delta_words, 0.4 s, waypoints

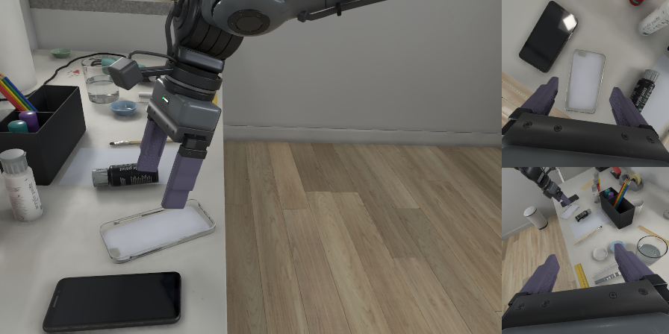R -149 121 960, -8 53 -84, -98 12 17, 94. L -100 287 434, -29 94 -18, -52 1 85, 87. Base. Camera 374, 3 51 86, 100 -7 0

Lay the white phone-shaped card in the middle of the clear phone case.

R right 0 L right 19 up 26 away 14 tipnear 7 tipleft 13 open 5 B500500500
